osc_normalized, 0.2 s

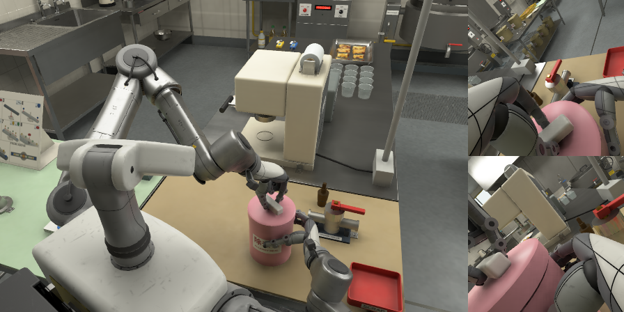R 484 -35 112, 1 97 -26, 100 -1 0, 104, tips 7 -26 126, 25 103 136, 7 102 136, -11 101 132. L 471 -14 195, 0 2 -100, -90 43 1, 6, tips 16 -34 134, 17 -66 135, 7 -47 76, -11 -43 67. Base. Camera -130 -356 854, 64 49 -59, 59 -81 -4

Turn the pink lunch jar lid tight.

[0.000, 0.002, 0.000, 0.000, 0.000, 0.000, -0.90, 0.000, 0.000, 0.000, 0.000, 0.000, 0.000, 0.000, 0.000, 0.000, 0.000, 0.000, 0.000, -0.001, 0.006, -0.002, -0.005, 0.004, -0.600, 1.00, 0.000, 0.000, 0.000, 0.000, 0.000, 0.000, 0.000, 0.000, -0.006, 0.000, 0.000, -0.009, 0.000, 0.000, 0.000]
